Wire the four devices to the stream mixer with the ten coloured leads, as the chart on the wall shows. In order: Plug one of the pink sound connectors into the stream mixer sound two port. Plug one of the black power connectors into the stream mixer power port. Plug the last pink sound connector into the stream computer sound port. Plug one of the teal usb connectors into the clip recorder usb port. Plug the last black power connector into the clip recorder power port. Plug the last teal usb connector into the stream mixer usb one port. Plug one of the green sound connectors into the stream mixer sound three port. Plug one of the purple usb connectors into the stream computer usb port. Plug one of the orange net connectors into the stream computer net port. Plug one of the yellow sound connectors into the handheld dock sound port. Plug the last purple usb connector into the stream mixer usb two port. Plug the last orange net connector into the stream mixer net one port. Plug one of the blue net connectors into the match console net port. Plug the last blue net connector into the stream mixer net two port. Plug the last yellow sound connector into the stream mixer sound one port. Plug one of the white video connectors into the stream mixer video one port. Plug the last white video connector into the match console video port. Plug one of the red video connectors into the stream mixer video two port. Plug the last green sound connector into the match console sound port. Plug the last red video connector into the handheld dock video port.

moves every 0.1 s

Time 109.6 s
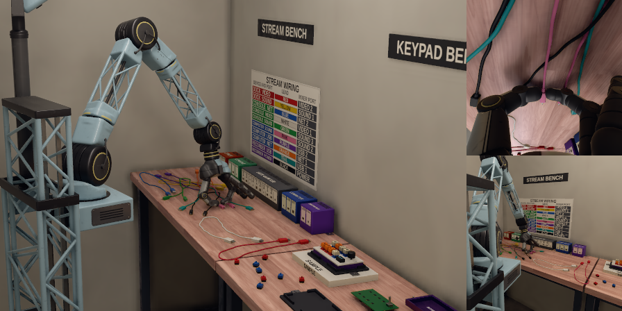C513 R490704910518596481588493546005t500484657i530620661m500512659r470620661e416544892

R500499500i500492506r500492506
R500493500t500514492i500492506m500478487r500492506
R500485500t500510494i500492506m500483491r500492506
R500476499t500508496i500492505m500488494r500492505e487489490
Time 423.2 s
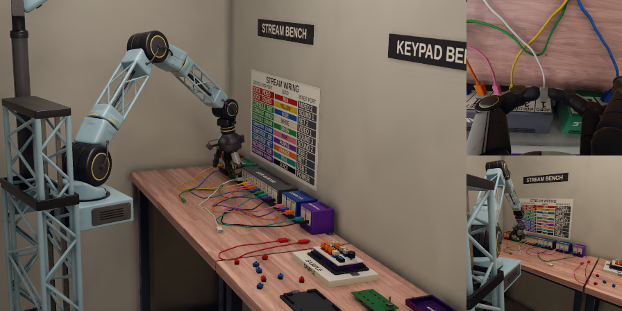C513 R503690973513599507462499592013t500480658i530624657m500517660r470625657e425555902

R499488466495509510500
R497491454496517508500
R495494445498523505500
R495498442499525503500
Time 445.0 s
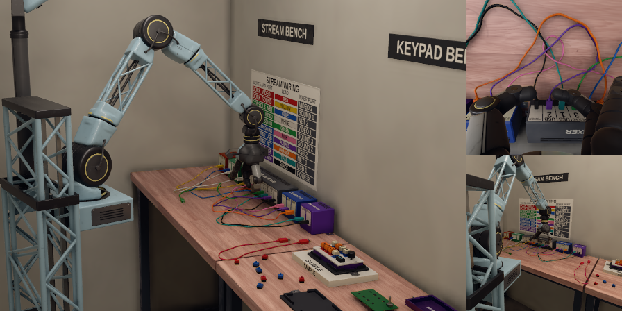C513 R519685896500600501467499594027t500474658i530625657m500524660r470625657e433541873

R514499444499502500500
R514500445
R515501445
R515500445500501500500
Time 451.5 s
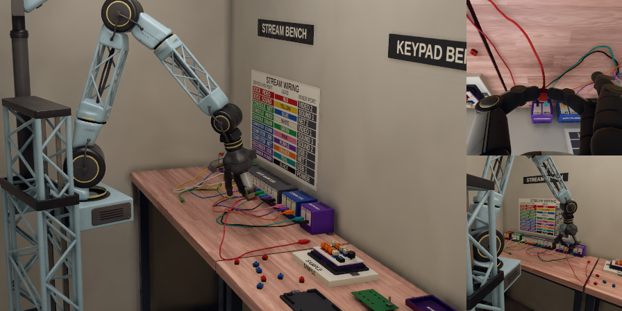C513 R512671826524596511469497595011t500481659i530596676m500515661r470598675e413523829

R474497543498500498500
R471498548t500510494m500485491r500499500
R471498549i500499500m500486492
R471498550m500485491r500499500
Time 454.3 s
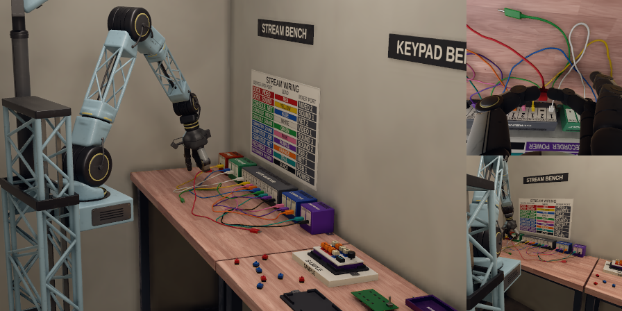C513 R476681953524597510463500593011t500481659i530594676m500515660r470595677e415534875

R553512522
R551515521
R543520518501499499500
R535523513
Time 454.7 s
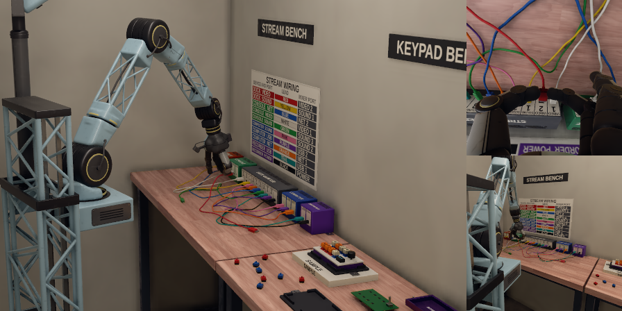C513 R496688962524597510462500593011t500481659i530594676m500515660r470595677e429544884

R524520508
R515515504
R507508501
Rt500516490i500498500m500477486r500498500
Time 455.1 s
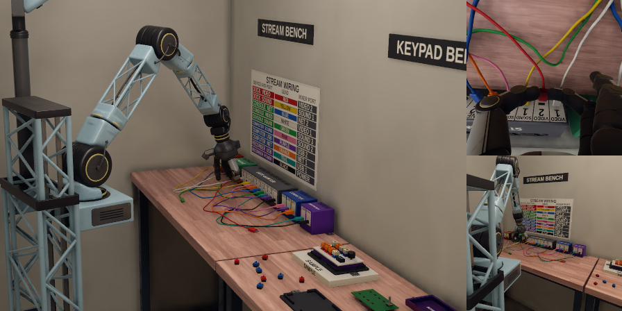C513 R503694965524596510462500592011t500481659i530594676m500515660r470595677e435550888

Rt500512492i500495502m500482489r500496501
Rt500509494i500496501m500487493r500496501
Ri500500501r500499500
Ri500502499r500502500
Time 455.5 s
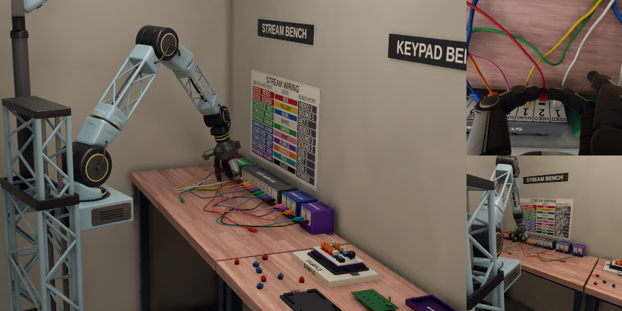C513 R503694964525596511462500592011t500481659i530591678m500515661r470591678e435550888

hold
hold
R503501502i500502499r500501499
R507501503499500500500
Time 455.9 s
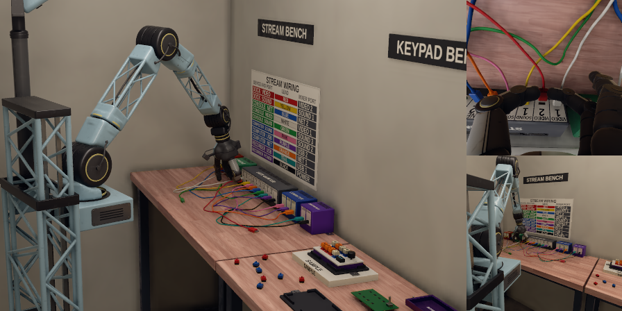C513 R504694965525596511462500592011t500481659i530593677m500515661r470593677e435550888

R508502503
R507501502
R505501501
R504501501
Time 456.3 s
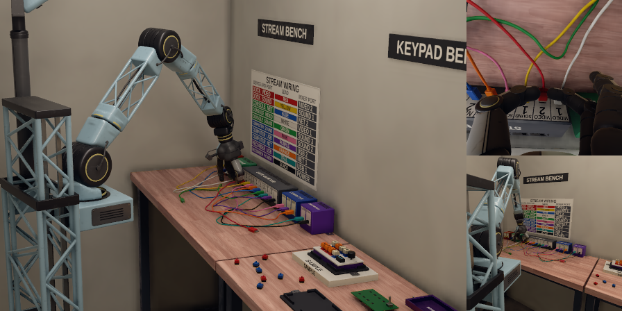C513 R506695966525596510462500592011t500481659i530594676m500515661r470594676e437552889

R503501501
R503500501
R503500501
R503500501
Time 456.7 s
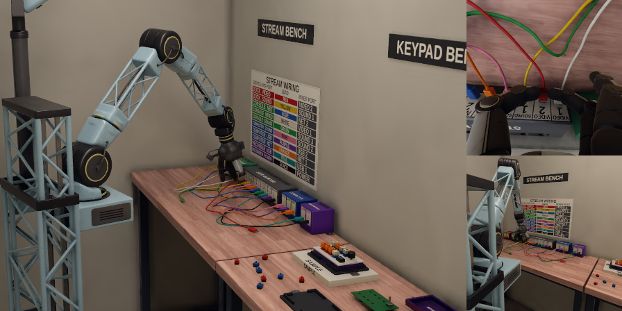C513 R507695966525596510462500592011t500481659i530594676m500515661r470594676e437552889

R504500501t500511493i500501500m500484490
R504500501t500513492m500481488
Rt500514491m500479487
Rt500516490m500476485
R503500501t500518488m500474482
Rm500473481
hold
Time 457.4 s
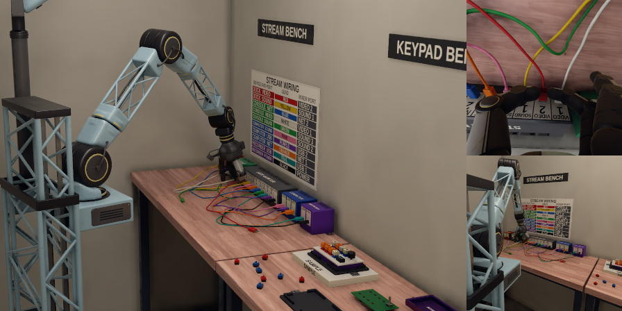C513 R508695966525596510462500592011t500481659i530594676m500515661r470594676e438553889

hold
R504500501t500516490i500499500m500477485
Rt500511494m500484491
R502500501t500504498i500501500m500494497
R500499501t500499500i500501500m500500501
Rm500501500
R500499500t500499500
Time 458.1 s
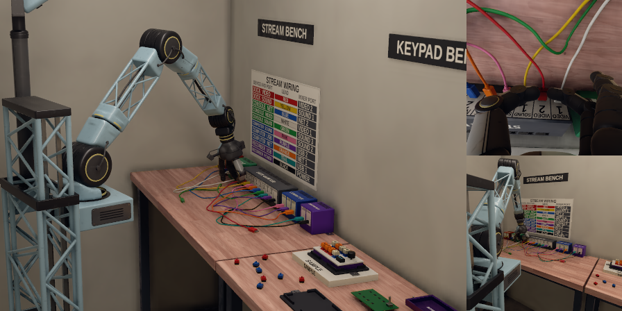C513 R508695966525596510462501592011t500480659i530595676m500515661r470594676e438552889

Rt500498500m500502500
R500500500500501501500t500496500m500504500
R499500500500501502500
R498501499499500503500t500498500
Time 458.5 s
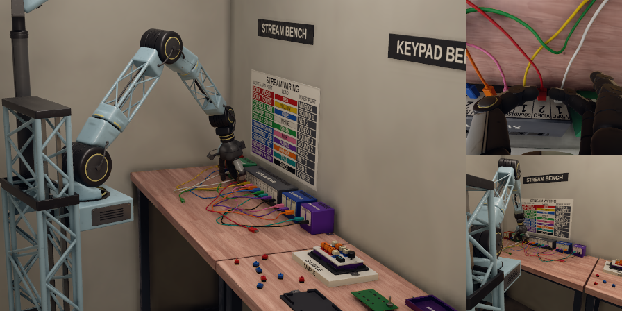C513 R508695966524597510462500592018t500477659i530595676m500518661r470594676e438553889

R498501499499500503500
R497502500500500503500t500501500i500505497r500506497
R497502500500500503500i500510495r500510495
R497501499500500504500
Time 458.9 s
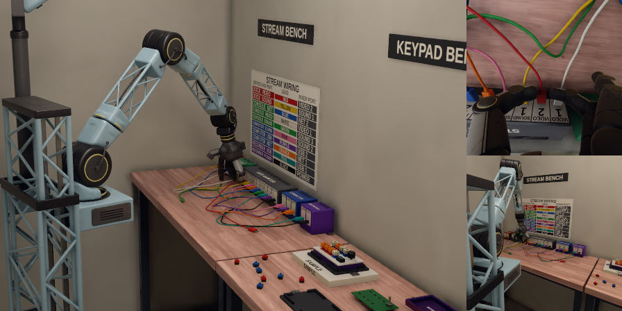C513 R506696966520598509462499592019t500477659i530599674m500519661r470599674e441553888

R498501500499499504500
R498501500499499503500i500509494r500510494
R499501500500500502500t500501499i500514491m500500499r500515491
Ri500515489r500516489
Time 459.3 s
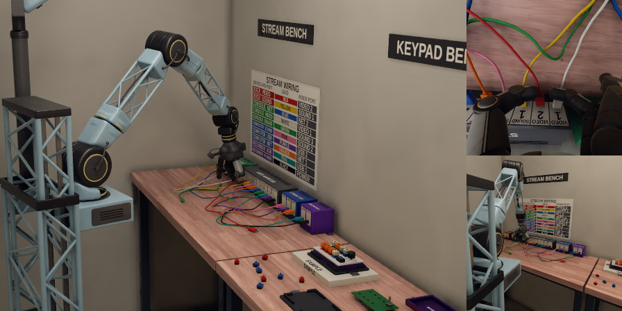C513 R505696966515598508461498592018t500478659i530611667m500519661r470611667e443554887

Ri500511491r500512491
Rt500502500i500507494m500498500r500508493
Rt500505500m500495500
hold
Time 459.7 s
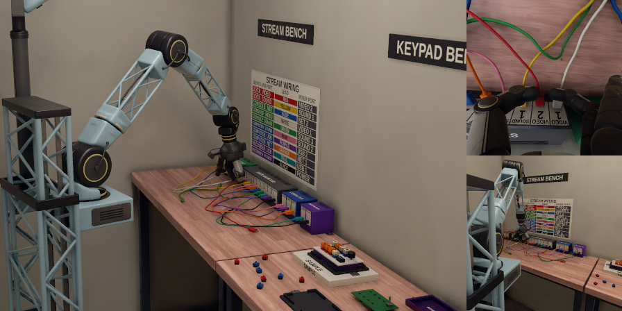C513 R505696966515598509461498592014t500480658i530622660m500517660r470623658e443555887

Rt500505500m500495500
Rt500504500m500495500
Rt500504500m500495500
Rt500504500m500495500
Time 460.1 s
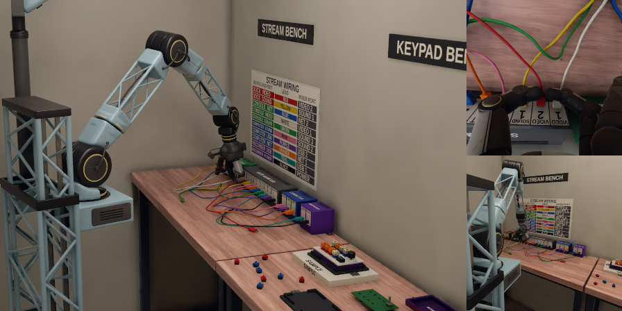C513 R505696966515598509461498592004t500484659i530625657m500511660r470624657e443554887

Rt500505499m500495500
Rt500505499m500495500
R502500500t500505499m500495500
R504500501t500505499m500495499
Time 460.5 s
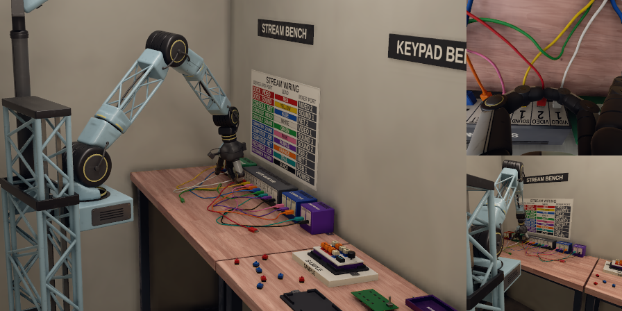C513 R506696966515598509461498592000t500488659i530625657m500507661r470624657e443555887

R506499502t500505499m500495499
R508499503t500501499m500497498
R510500503t500503497i500498502m500493496r500497503
R511501503t500505496i500494505m500490494r500493506
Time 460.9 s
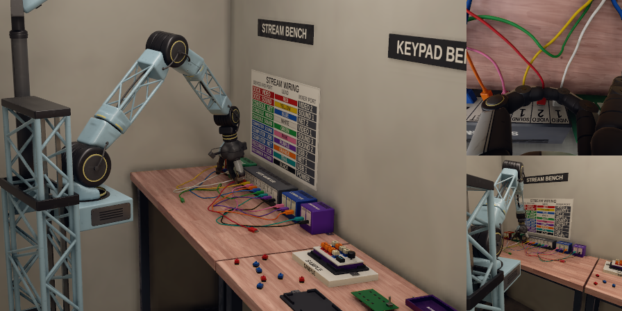C513 R506696966515599508461498592000t500488659i530625657m500507662r470624657e444555887

R511501503t500506496i500490508m500490494r500493506
R510500503r500492506
Ri500492506r500492506
R510501503i500492505r500492506
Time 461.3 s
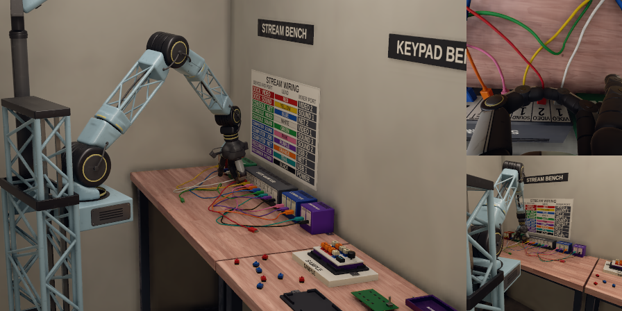C513 R507696967515599508462498592000t500488658i530615665m500506661r470615665e444556887

R510501503i500492505r500492505
Ri500492505r500492505
Ri500492505r500492505
Ri500492505r500492505
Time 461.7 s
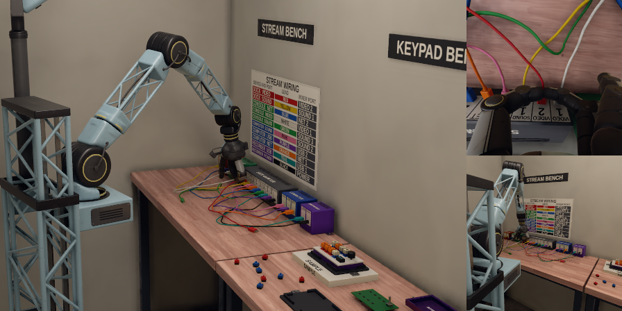C513 R507696967515599508462498592000t500488658i530605672m500506661r470605671e444556887

Ri500493504r500492504
Rr500495502
Ri500498501r500498501
R508501503t500503498i500506496m500495496r500507496
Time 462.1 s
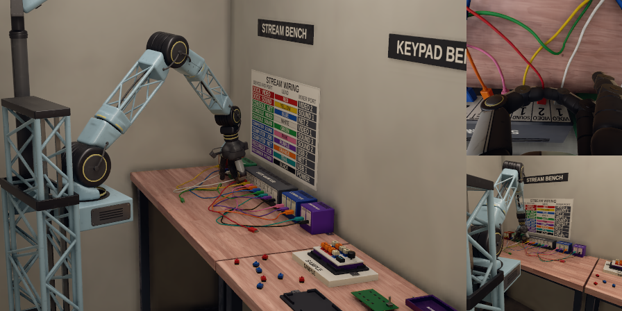C513 R507696967515599508462498592000t500488658i530598675m500506661r470598675e444556887

R506501502t500498499i500518488m500503498r500518489
R504500501t500495499i500521486m500509499r500523485
R502500500t500494500i500519487m500510500r500518487
R499499499t500493501i500511492m500507501r500511491
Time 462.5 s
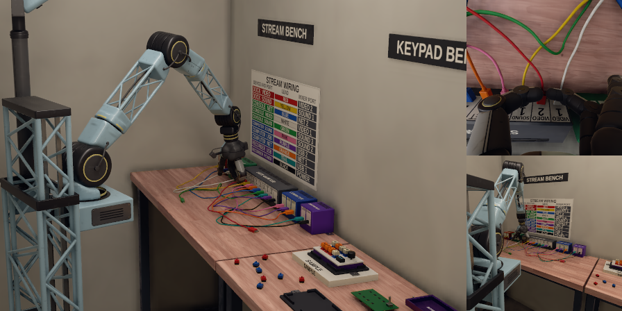C513 R507696967515598509462498592006t500485657i530621660m500515660r470621660e444555887

R497499498t500494502i500506495
R496497498t500495502r500503497
R496493499t500499501r500503497
R496486498499500502500t500501500
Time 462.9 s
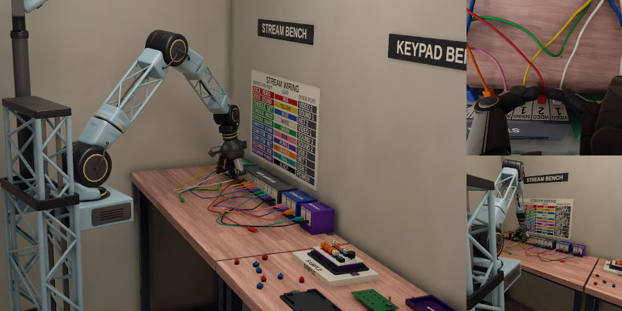C513 R506694966515598509461498592012t500480658i530623659m500516660r470619662e443554886

R495481497498500504500t500500499i500502498m500502500r500503497
R492480494496501507500t500497500m500505500
R486483489495505510500r500503497
R475488482496519510500t500497500r500503497
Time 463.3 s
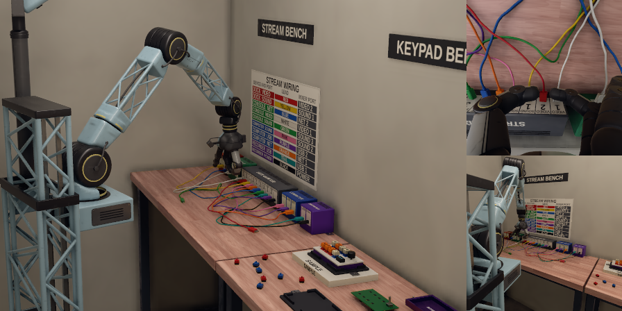C513 R501686963505600503467499594018t500478658i530623659m500520660r470618663e443552883

R465491475497534508500r500503497
R458495472498543505500i500503497
R458498472499546503500
R460500472500547501500
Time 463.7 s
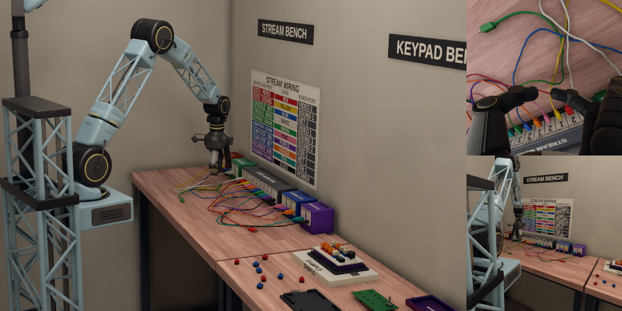C513 R484685952500600501527499596020t500477658i530623659m500521660r470616665e431543880

R461500472500546501500
R461500472500545501500r500506495
R462501473499545501500
R460504473499545501500
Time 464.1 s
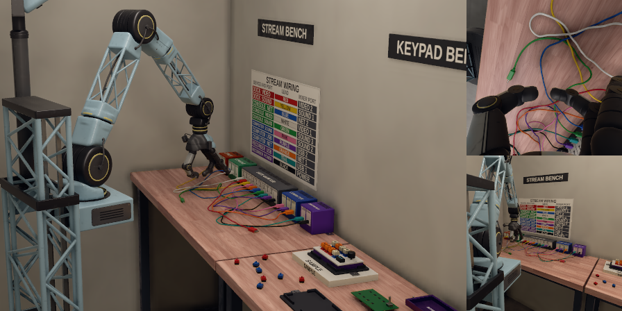C513 R468685941500600501581499559020t500477658i530622659m500521660r470618663e417535876

R459508473500544501500r500505496
R465518475500533501500r500505496
R473527481499519501500r500505496
R483528488499508501500r500504496
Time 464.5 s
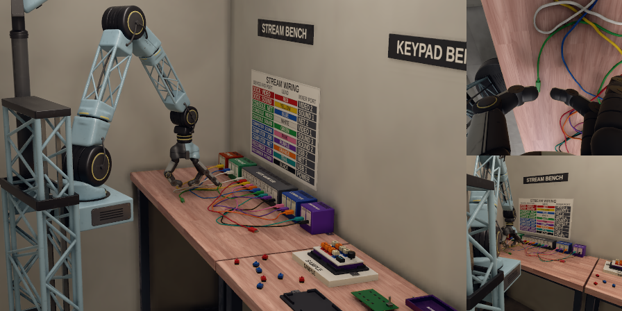C513 R455693931500600500598500522020t500477658i530622659m500521660r470623659e408532875

R490521493
R494511496r500503497
hold
hold
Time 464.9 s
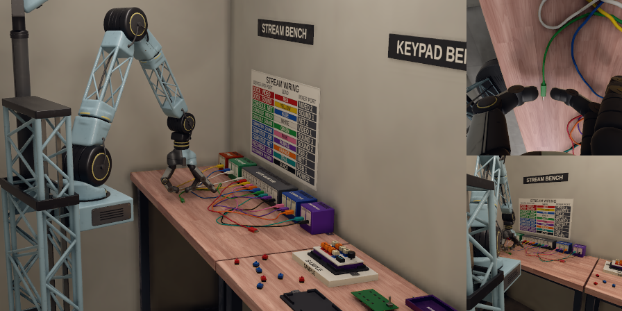C513 R452697930500600500598500522020t500477658i530622659m500521660r470622659e409534878

Rr500504496
Rr500504496
hold
Rr500503497
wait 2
R500495500
R500488500
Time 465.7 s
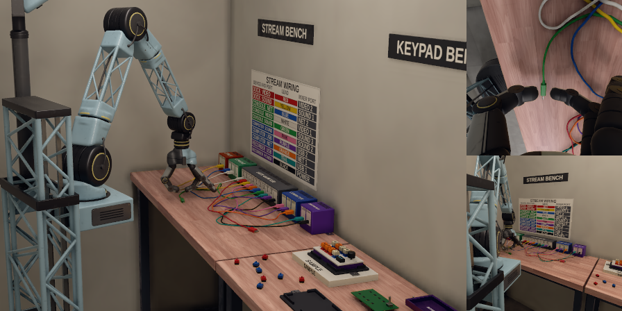C513 R453696930500600500598500522020t500477658i530622659m500521660r470621660e409533878

R500481500r500503497
R500477500
R500479500
R501484500r500503497
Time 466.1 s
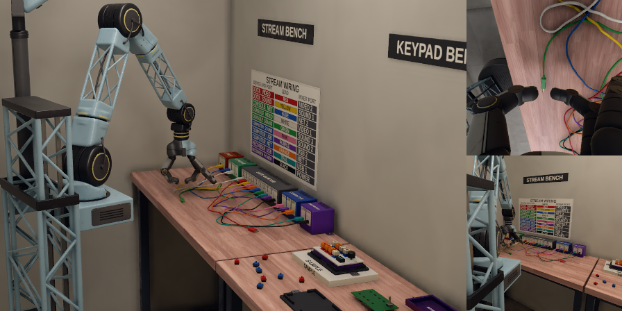C513 R452688930500600500598500522020t500477658i530622659m500521660r470620661e405530872

R501491499
hold
Rr500503497
hold
Rr500503497
Rr500503497
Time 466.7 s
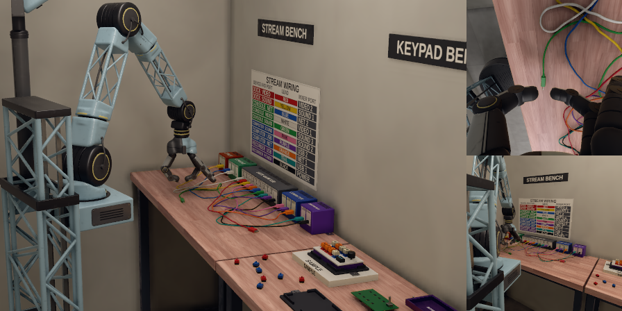C513 R453686930500600500598500522020t500477658i530622659m500521660r470617664e405529871

Rr500503497
hold
Rr500505496
R500505500r500506495
R500511499
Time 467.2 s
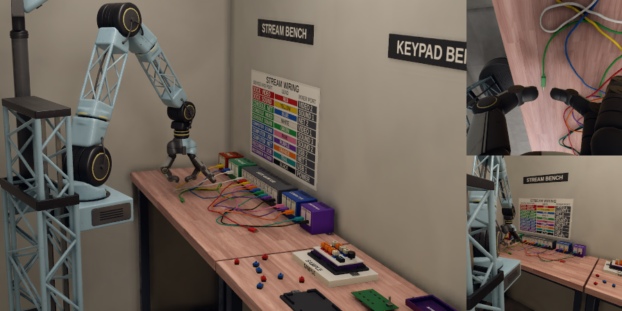C513 R453687930500600500598500522020t500477658i530622659m500521660r470618663e405530871

R500518498r500505496
R500522497r500505496
R500521497r500505496
R500516498r500503497
